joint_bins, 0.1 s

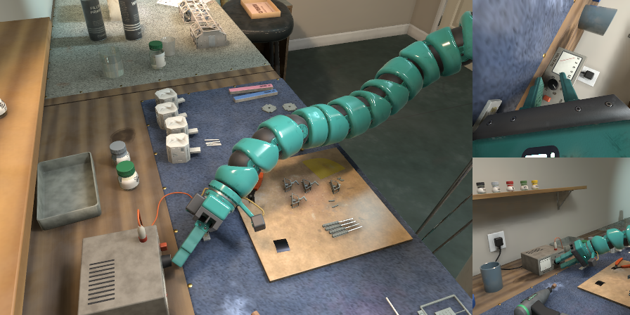R joints -10 19 -28 7 4 -13 25, 530 520 33, 18 88 -43, -41 47 79, 33. Torso joints 646. Camera 251 844 620, 35 -68 -64, -89 -45 0

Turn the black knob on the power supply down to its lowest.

126 130 130 126 134 129 128 76 128
